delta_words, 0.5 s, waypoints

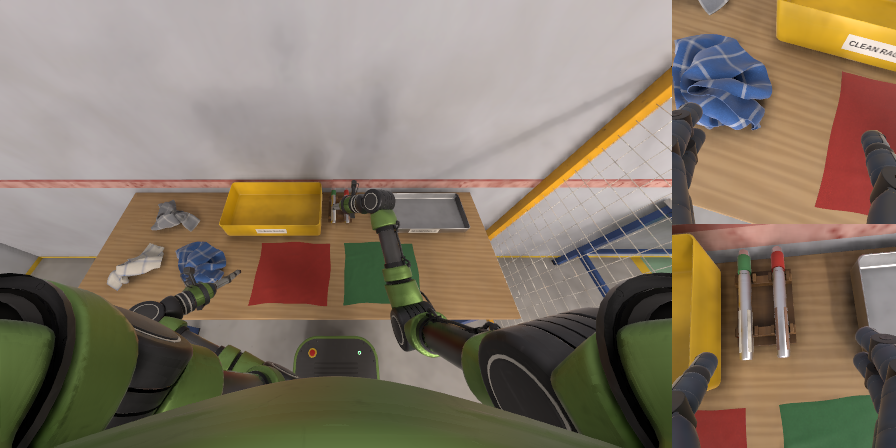R 56 720 523, 0 85 52, 100 0 1, 116, tips 0 -66 147, 12 67 148, -12 67 148. L -409 734 245, -14 73 67, 98 0 20, 126, tips 0 75 145, 12 -74 147, -12 -74 147. Base. Head 0 58. Camera 882, 0 85 53, 100 0 0

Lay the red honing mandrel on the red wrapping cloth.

R left 2 down 11 away 26 tipnear 4 close 10t500505498i500493499m500493499 L right 0 B499500500
